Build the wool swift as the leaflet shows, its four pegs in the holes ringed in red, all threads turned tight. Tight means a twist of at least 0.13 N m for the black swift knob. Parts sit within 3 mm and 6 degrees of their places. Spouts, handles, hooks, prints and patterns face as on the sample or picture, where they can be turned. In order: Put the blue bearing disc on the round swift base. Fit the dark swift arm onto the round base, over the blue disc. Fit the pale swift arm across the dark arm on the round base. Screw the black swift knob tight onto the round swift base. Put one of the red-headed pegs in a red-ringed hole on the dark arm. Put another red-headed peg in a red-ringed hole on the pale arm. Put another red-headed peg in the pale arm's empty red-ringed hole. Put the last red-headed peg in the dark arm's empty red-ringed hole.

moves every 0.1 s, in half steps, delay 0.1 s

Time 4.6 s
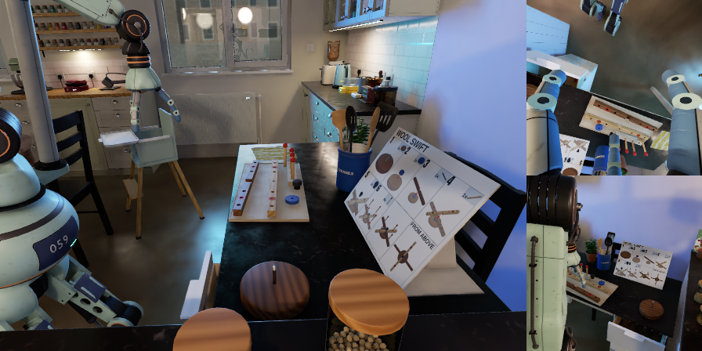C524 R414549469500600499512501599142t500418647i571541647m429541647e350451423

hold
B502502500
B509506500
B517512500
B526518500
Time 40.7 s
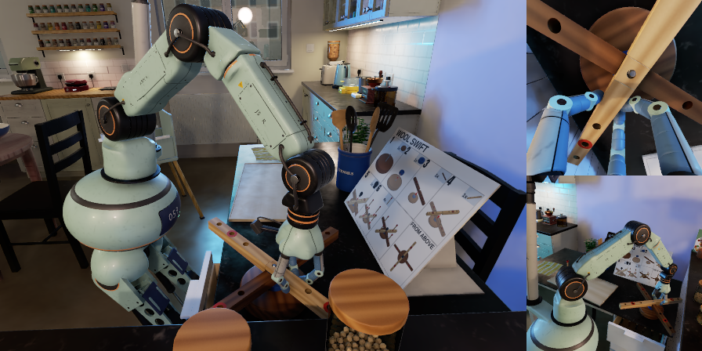C524 R512615371491600500573507568018t500475645i506512641m494512641e469494413

hold
hold
R506502501500502500500
R510500502
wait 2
R500504498i480479479m518478480
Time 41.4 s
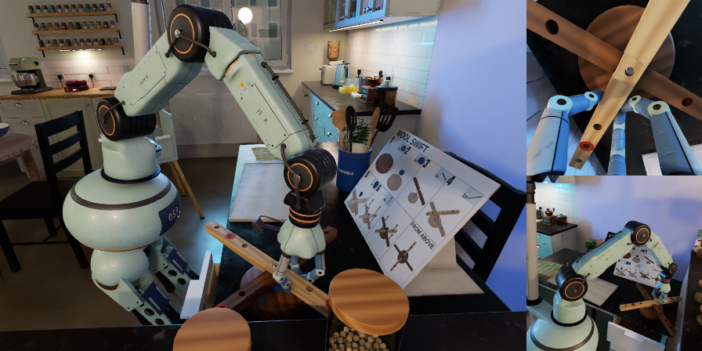C524 R513615371490600500574507567018t500475646i506512641m495512641e469494413

R499506496
hold
R500504498
hold
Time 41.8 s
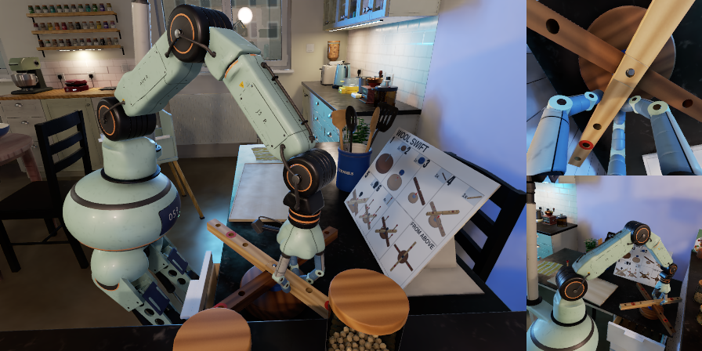C524 R512615371490600500574507567018t500475645i506512641m495512641e469494413

hold
R499502494
R498500489500498500500
Rm518477480
hold
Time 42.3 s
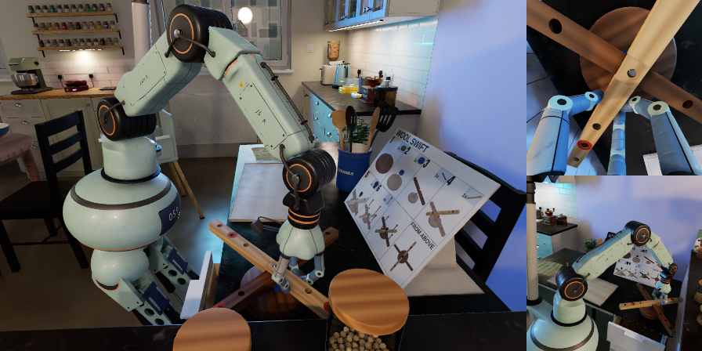C524 R512615370490600500573507568018t500476645i506512641m494513641e469495413

R500504500
R501504504
Rt500533481i481477479m518476479
hold
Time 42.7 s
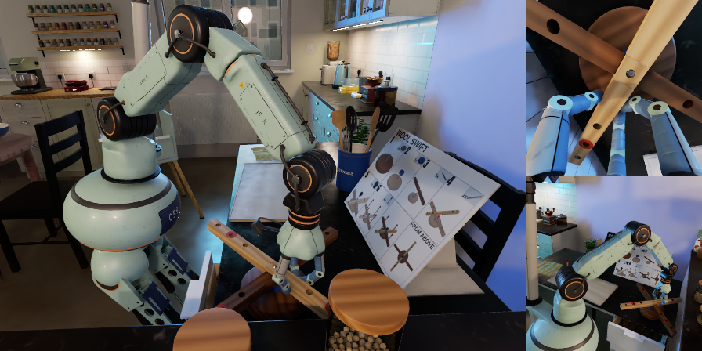C524 R512615370490600500573507568018t500475645i506512641m494512641e469495413

hold
R506500503
R511500506500502500500
hold
Ri481478480m516476481
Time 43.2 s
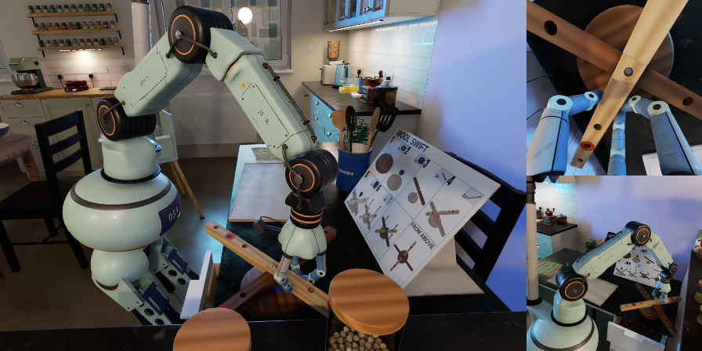C524 R513615371490599500573507568018t500475646i506511641m495512641e469495413

R500502500
R496504497
hold
hold
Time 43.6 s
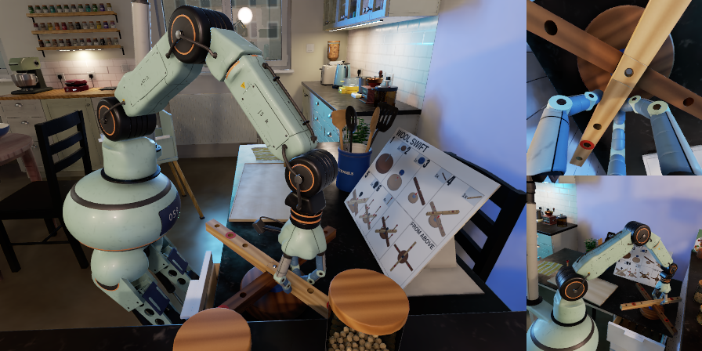C524 R513615371490600500573507568018t500475646i506512641m495512641e469495413

hold
hold
R500498500
R500494500
R500490500
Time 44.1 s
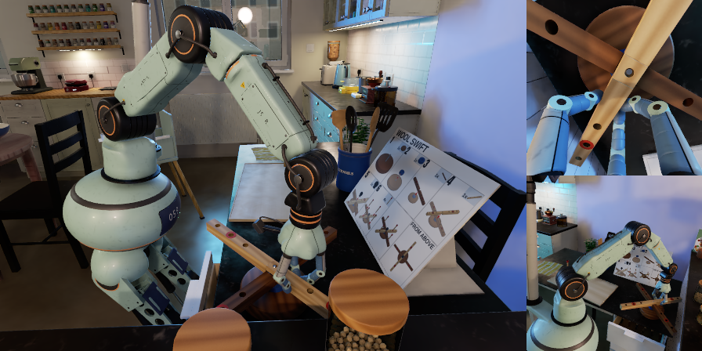C524 R513614371490600500574507567018t500475646i506512641m495512641e469494413

R500490500
hold
hold
Rt500534480m515475481
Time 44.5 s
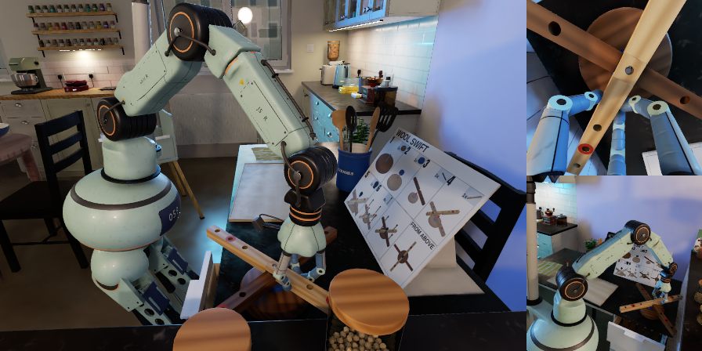C524 R513613371490600500574507567018t500475646i506512641m495512641e468494414

hold
hold
R498498498500502500500
R499498496500506500500
hold
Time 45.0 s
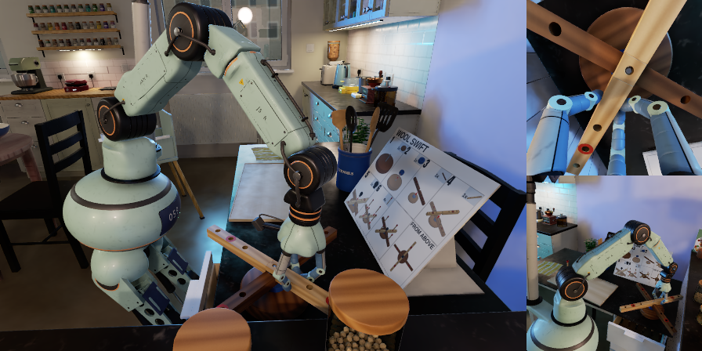C524 R513613370491600500575507566018t500475646i506511641m495512641e468494413

hold
R500500500i482478481m514475482
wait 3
R500500500
R500502500
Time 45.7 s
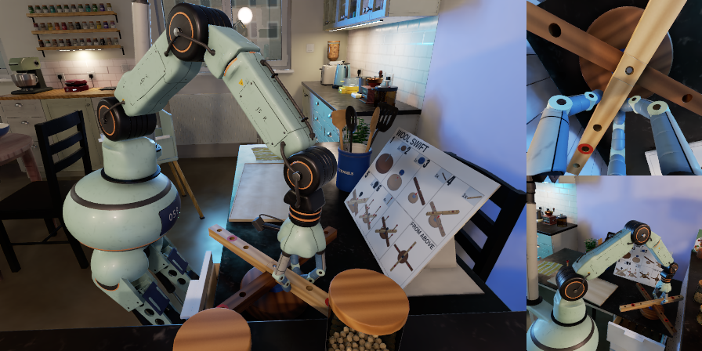C524 R513613370491600500575507565018t500475646i506511641m495512641e468494413

R500504500
R500506502
R498506502
R498506500
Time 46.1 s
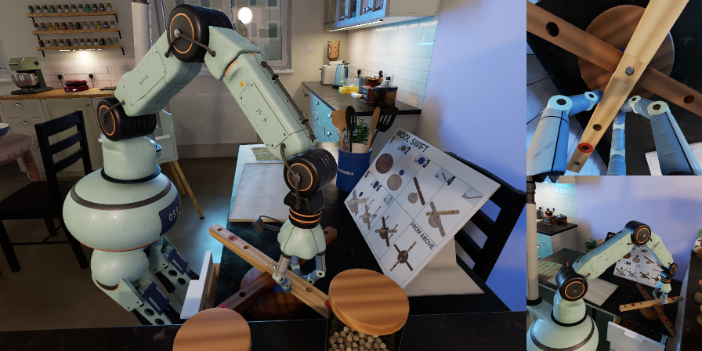C524 R512615370491600500575507565018t500475646i506511641m495512641e469494413

R500504500m513474483
hold
hold
hold
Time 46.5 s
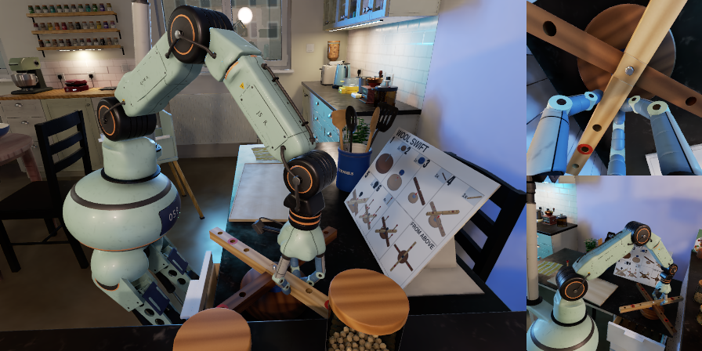C524 R512615370491600500575507565018t500475646i506511641m494512641e469495413

hold
R500504500
R500508500
R500510500
R500506500
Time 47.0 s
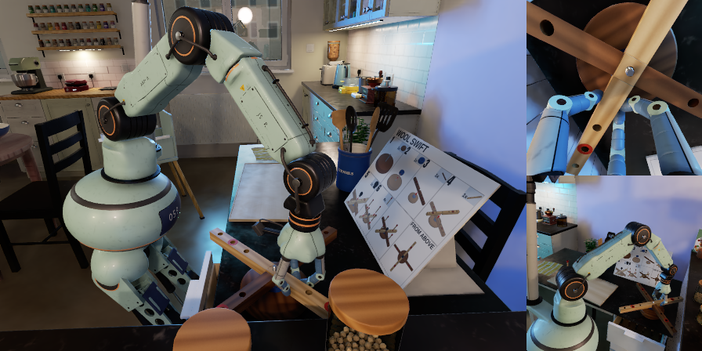C524 R512617370491600500575507565018t500475646i506511641m494512641e469496413

R500502500
Ri483479482m513474483
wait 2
R500502500t500519492i490490492m507486493
Rt500499500i499500500m501500500
Rt500498500i502501500m498501500
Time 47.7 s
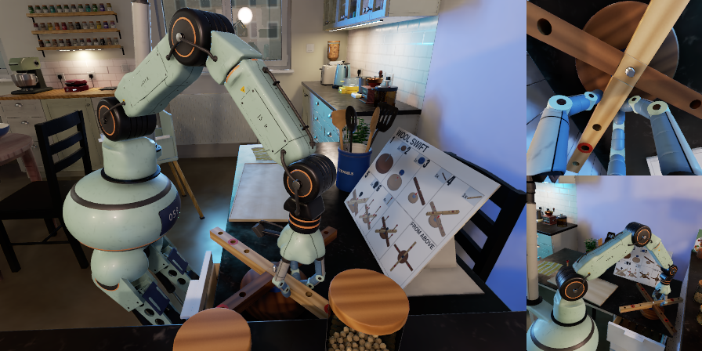C524 R512617370491600500575507565019t500474646i506512641m494512641e469496412

Rt500496500i503502500m497502500
R502500498500498500500t500493500i512504502m487505502
R503500494t500492501i515505504m482506504
R505500495500500500500t500496501i515503504m484502504
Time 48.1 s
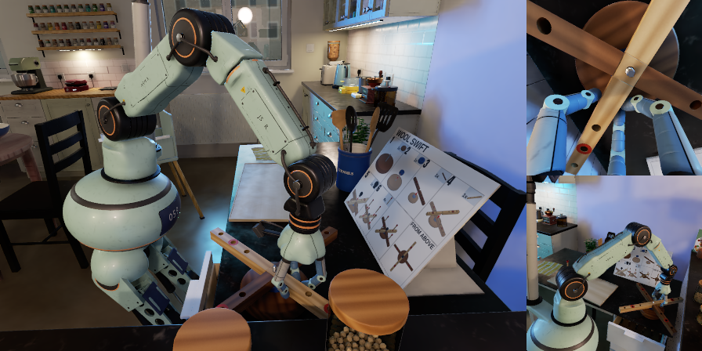C524 R513617370491600500575507566033t500468646i513515643m486516643e470496412

R505500497t500501501i511501503
R502500498t500503500m495499502
Ri504500501
hold
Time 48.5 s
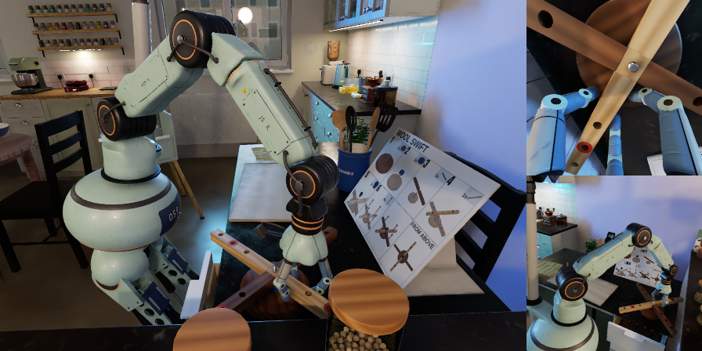C524 R513617369491600500575507566047t500467647i526516646m473517647e470497412

hold
R500486500i502500500
R500468500
R499446504
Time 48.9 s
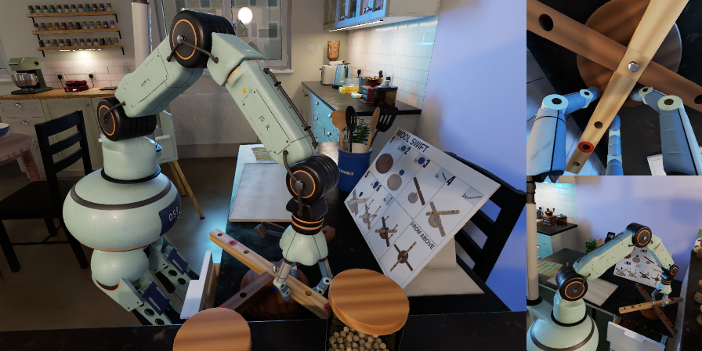C524 R513615369490600500575507566049t500468647i528517647m472517647e469495413

R500434512500498500500
R503436541500492500500
R508452570500486498500
R512470593500480498500
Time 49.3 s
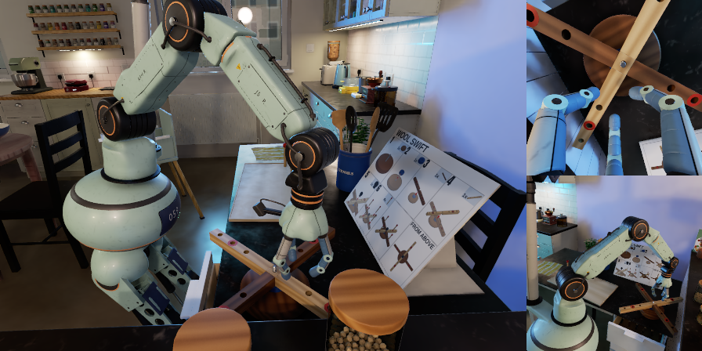C524 R514602375491600499572507569049t500468647i529517647m472517647e465485420

R512484606500476498500
R512496610502474500500
R512502610502474498500
R512504610502476498500
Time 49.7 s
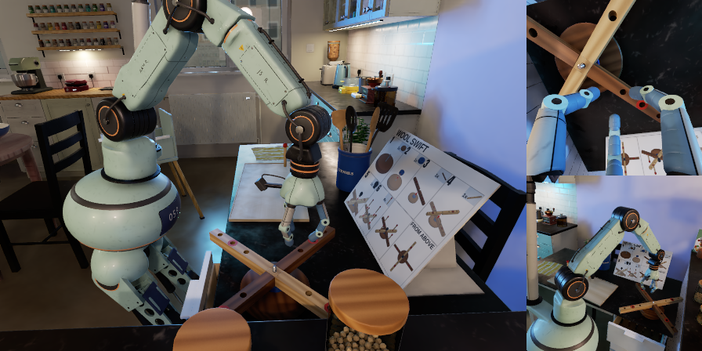C524 R517600398492600498559506581049t500468647i529517647m472517647e465478432

R512504610502476498500
R512504610502476498500
R512502610500476498500
R512502610502474498500
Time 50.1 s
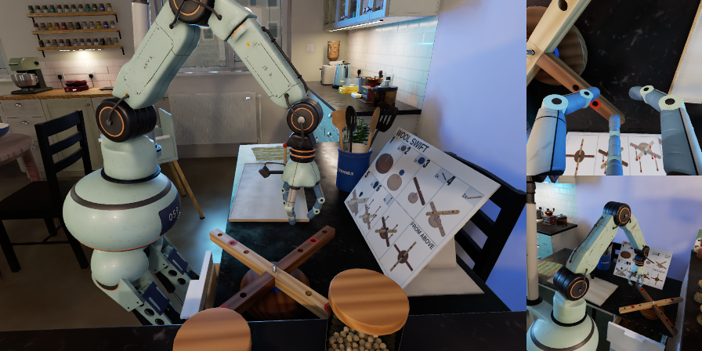C524 R519600421494600497543505590049t500468647i529517647m472517647e465475443

R512504610502474498500
R512504608502476498500
R511504612502476498500
R513504612503474496500
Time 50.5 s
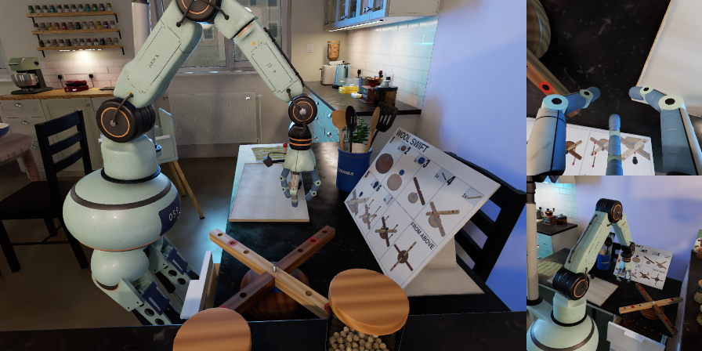C524 R522601445496600497526504597049t500468647i529517647m472517647e466474454

R512504610503474496500
R512502610504476499500
R512502610504476499500
R512504608502476498500
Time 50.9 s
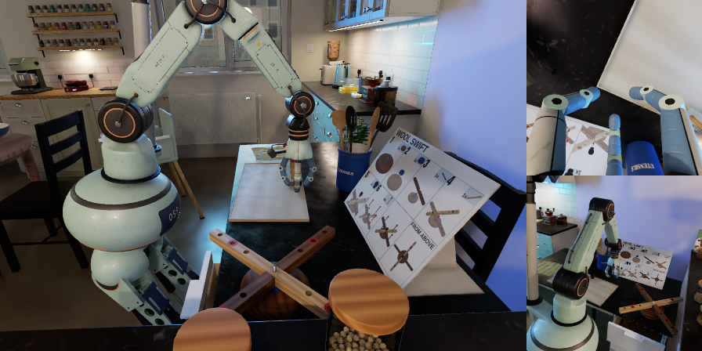C524 R524602469498600498507502600049t500468647i529517647m472517647e467475464

R512504608502474498500
R511506612502474498500
R512508610504476499500
R511516603504476499500
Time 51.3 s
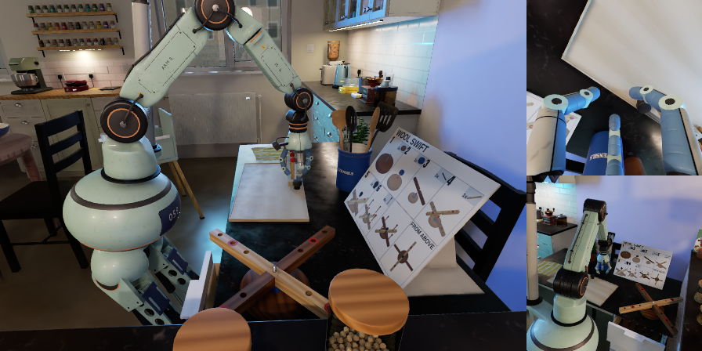C524 R527603493500600498488502599049t500468647i529517647m472517647e469479475

R509524589502478498500
R509532568502484500500
R507538544502492500500
R503534521
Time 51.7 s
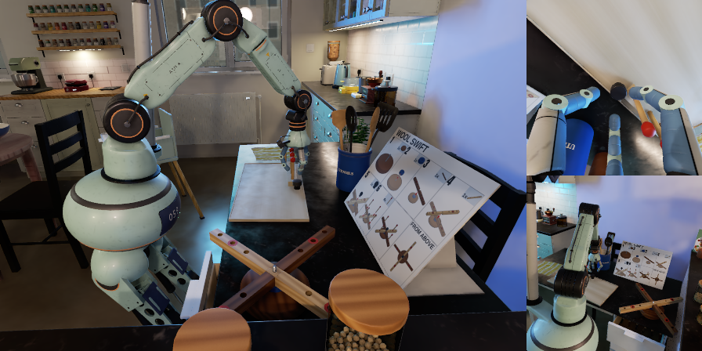C524 R529609510499600500474500597049t500468647i529517647m472517647e473486483

R499526506
R500514500
hold
hold
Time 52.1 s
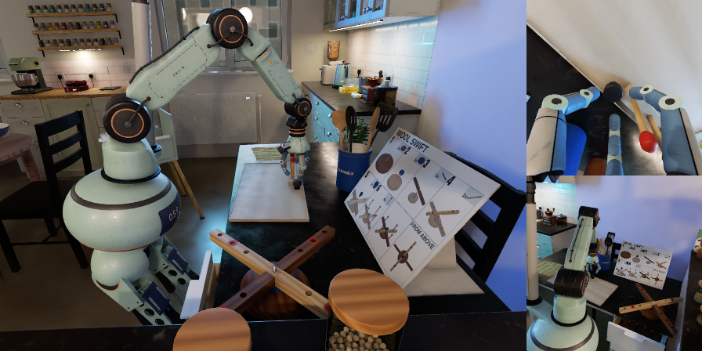C524 R529613512500600500474500597049t500468647i529517647m472517647e475488484

hold
hold
R502510500
R504522501
R504532501
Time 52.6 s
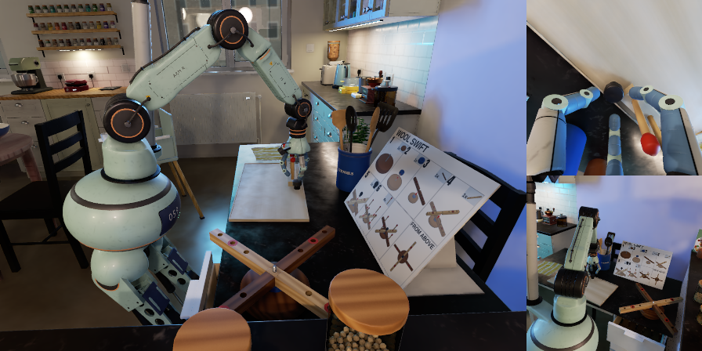C524 R529616512500600500474500597049t500468647i529517647m472517647e476490485

R504536501
R502528500
R500520500t500506500i495497500m506496500
R500510500t500512500i490494500m511493500
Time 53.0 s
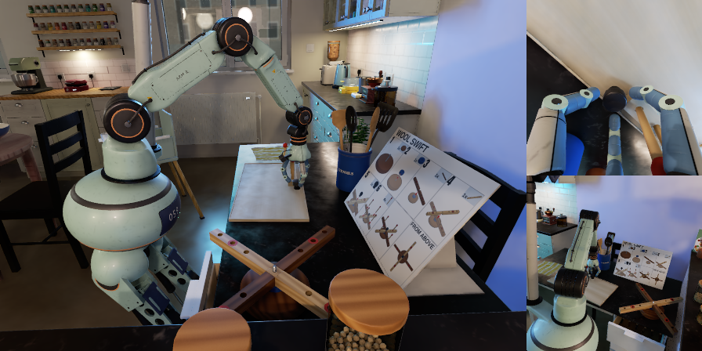C524 R530622512500600500474500597047t500469647i528516647m474516647e478494486

Rt500512500i490494500m511493500
Rt500506500m506496499
Rt500504498i494497498m506496497
Rt500513494i484491492m516490491
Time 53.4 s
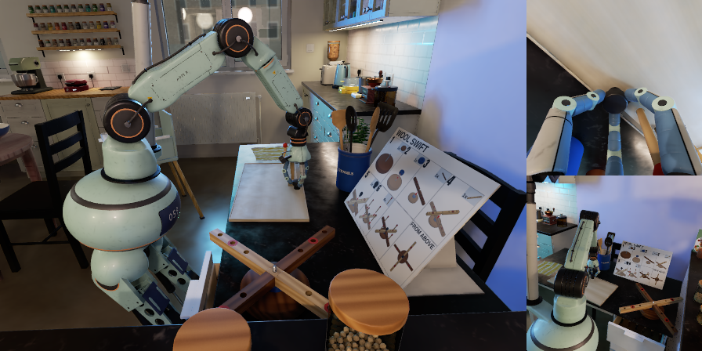C524 R530622512500600500474500597032t500476648i522513648m480512648e478494486

Rt500520490i475485485m525485485
R500498500t500522489i473484483m527485483
R500486500t500522489m527485483
R498468500
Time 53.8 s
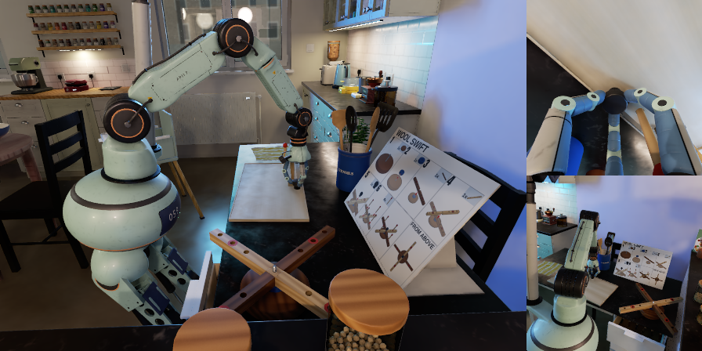C524 R530621512500600500474500597029t500478646i521512647m481511647e478493486

R499442496
R496422487
R493420460
R485428431
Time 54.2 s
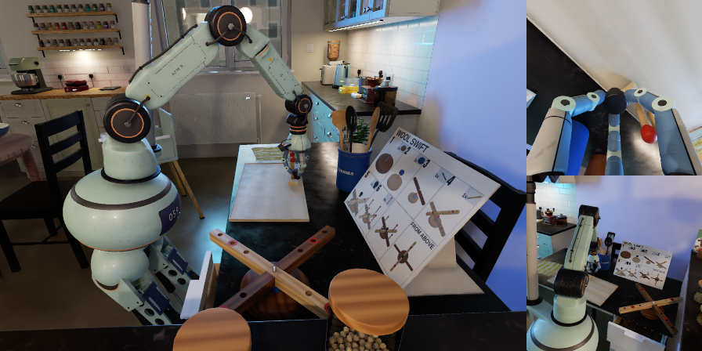C524 R529606508500600500474500597029t500478646i521512647m481511647e472483481

R483448410
R479468399
R477482395
R478488393
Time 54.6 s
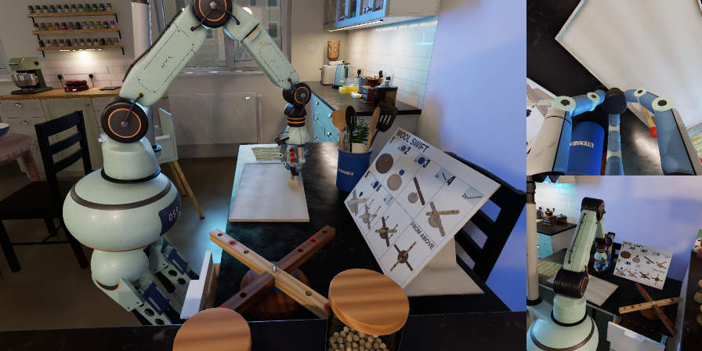C524 R525598487500600501474499597029t500478646i521512647m481511647e465474470

R478492393498496500500
R478494391498490500500
R478492391498488500500
R480492393500490500500
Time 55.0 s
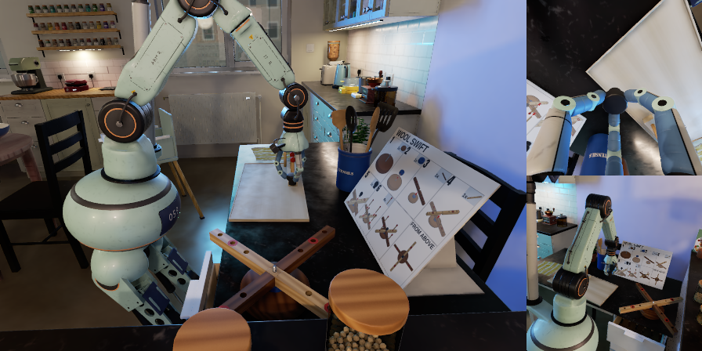C524 R520596463501600501469500595029t500478646i521512647m481511647e460469459

R478492393500490502500
R476492390498490502500
R478492393498490500500
R478494393498488500500i474483483m527486483
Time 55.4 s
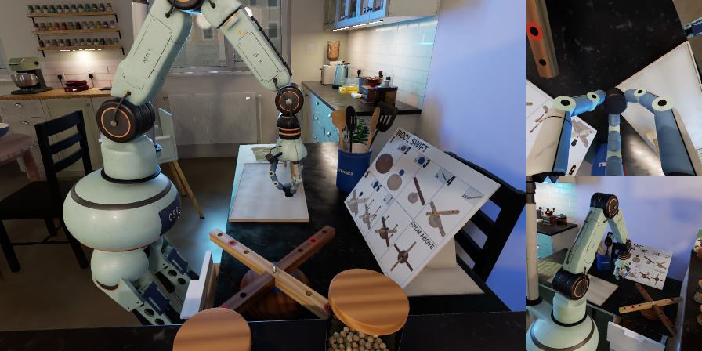C524 R515594440500600501462499592029t500478646i521512647m481511647e457467450

R478494393498488500500
R478492393498490500500
R478492391498490502500
R478492391498490502500
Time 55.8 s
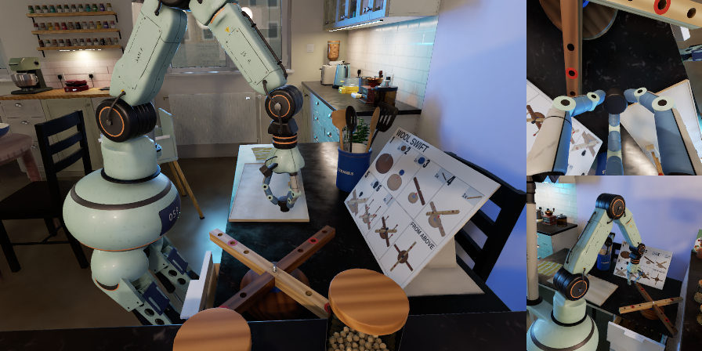C524 R510593416500600501454499589029t500478646i521512647m481511646e455467441

R478494393498490500500
R478494393498488500500
R479498397498490500500
R482504406498492500500
